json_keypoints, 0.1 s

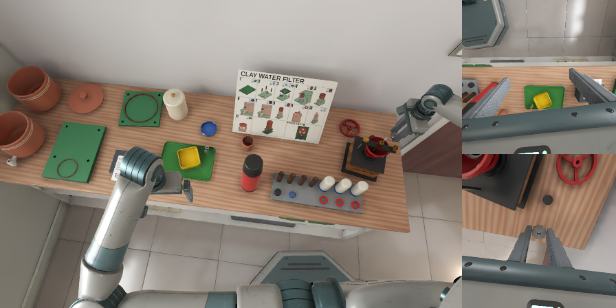R 676 -303 779, -1 0 -100, 100 -8 -1, 32. L 363 563 994, 0 0 -100, 0 100 0, 128. Base. Camera 140 375 1827, 40 0 -92, -1 -100 0
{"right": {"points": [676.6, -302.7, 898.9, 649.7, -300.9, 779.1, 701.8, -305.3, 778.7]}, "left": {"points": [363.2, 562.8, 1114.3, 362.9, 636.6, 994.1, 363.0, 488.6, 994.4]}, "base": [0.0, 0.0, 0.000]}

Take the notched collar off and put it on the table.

{"right": {"points": [675.7, -302.0, 847.1, 665.4, -301.6, 727.1, 685.7, -303.3, 727.1]}, "left": {"points": [363.3, 562.7, 1114.2, 362.9, 636.5, 994.1, 363.0, 488.5, 994.3]}, "base": [0.0, 0.1, 0.000]}
